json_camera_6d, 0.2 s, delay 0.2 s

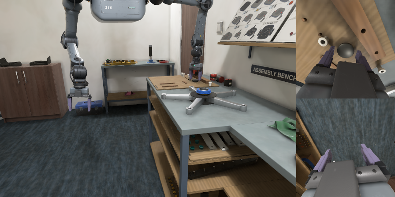R -392 58 1090, -7 97 23, -99 -4 -12, 94. L 388 -166 1556, 3 95 30, 74 18 -65, 70. Base. Camera 363, -3 -95 -30
{"right": {"position": [-0.392, 0.058, 1.090], "rotation": [0.110, 0.241, -0.964, -0.992, -0.039, -0.123], "gripper": 0.094}, "left": {"position": [0.388, -0.166, 1.556], "rotation": [0.669, -0.239, 0.704, 0.743, 0.180, -0.645], "gripper": 0.070}, "base": [0.000, 0.000, 0.000]}

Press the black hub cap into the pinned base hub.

{"right": {"position": [-0.392, 0.058, 1.090], "rotation": [0.110, 0.241, -0.964, -0.992, -0.039, -0.123], "gripper": 0.094}, "left": {"position": [0.388, -0.158, 1.558], "rotation": [0.669, -0.241, 0.703, 0.743, 0.178, -0.645], "gripper": 0.030}, "base": [0.000, 0.000, 0.000]}
